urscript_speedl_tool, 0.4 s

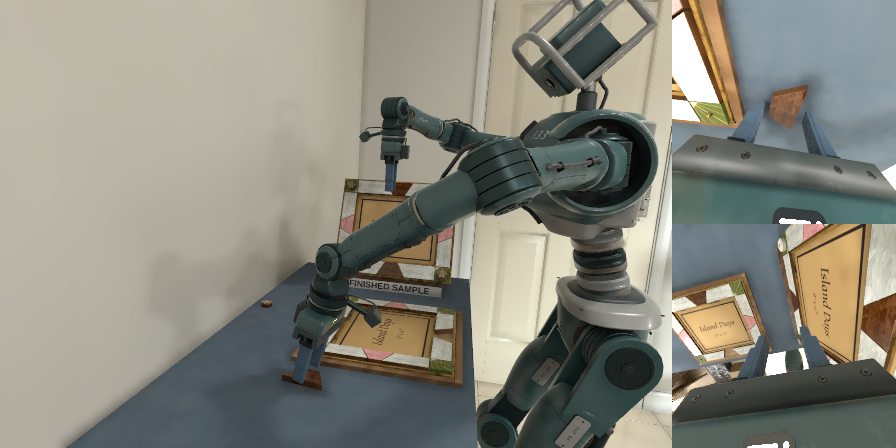R 155 123 1287, 0 100 0, 26 0 97, 44. L -36 403 777, -23 97 9, -39 0 -92, 54. Base. Camera 430, 1 18 98, 100 -4 0

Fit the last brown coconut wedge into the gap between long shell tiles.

speedl(in_tool([0.000, 0.000, 0.000, 0.00, 0.00, 0.00]), a=5) # right
rq_move(153) # right
speedl(in_tool([0.004, 0.000, 0.015, 0.01, 0.00, 0.02]), a=5) # left
rq_move(186) # left
set_base([0.000, 0.000, 0.000])
